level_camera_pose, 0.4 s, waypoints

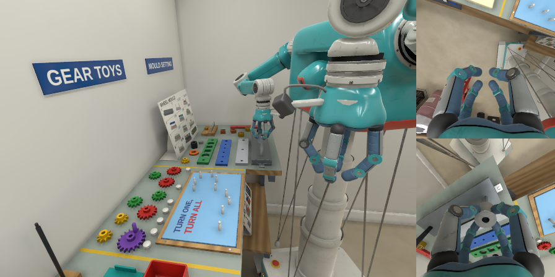R 221 343 841, 1 100 0, -100 1 -7, 30, tips 0 -21 123, 21 0 122, 0 22 122, -22 0 122. L 179 171 265, 0 100 0, -76 0 65, 21, tips 0 18 123, 18 0 123, 0 -17 123, -17 0 123. Base. Camera 477, -3 37 93, 100 7 0
R555586460501600500400501493030t500500500i500500500m500500500r500500500 L545543316500600500424500565021t500500500i500500500m500500500r500500500 B500500500

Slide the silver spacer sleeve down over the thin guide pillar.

R555595460501600500400501493016t500526485i466500475m499464475r536500475 L545543316499600500424500565022t500500499r499500500
